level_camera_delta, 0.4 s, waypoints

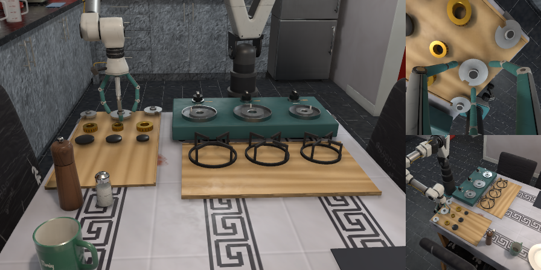R -289 522 1254, 0 100 0, -18 0 98, 88, tips 0 -51 199, 44 25 199, -43 25 199. Base. Camera 549, 0 44 90, 100 -1 0

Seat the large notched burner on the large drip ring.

R499502500500500500494t500505500i496497500m504497500 B500500500
